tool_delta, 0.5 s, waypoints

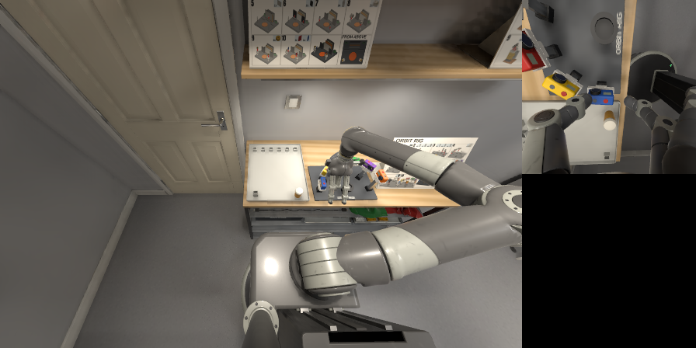R 349 747 452, 1 100 -4, -3 -4 -100, 55, tips 0 -42 176, 30 124 157, 0 37 177, -30 124 157. Base. Camera 900, 0 84 55, 100 0 0

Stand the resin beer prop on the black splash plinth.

R377512518500499506503t500500500i500501500m500503500r500500500 B500500500
